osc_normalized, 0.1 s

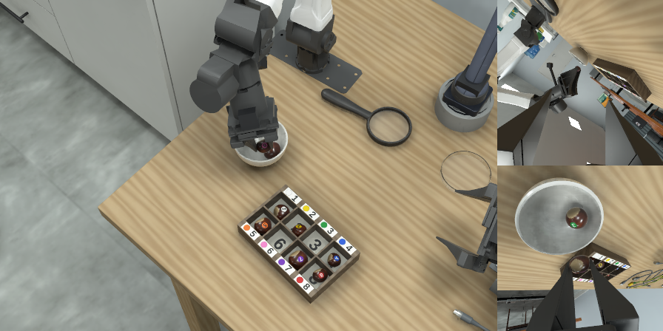R 319 -231 85, 23 41 -88, -65 74 17, 25. L 274 103 117, 3 -96 -27, 86 16 -48, 75. Camera 819 168 1093, -38 -34 -86, -60 80 -4

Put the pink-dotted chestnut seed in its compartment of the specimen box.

[0.083, 0.091, -0.002, 0.003, -0.061, -0.027, 0.38, 0.000, 0.000, 0.000, 0.000, 0.000, 0.000, -1.00]
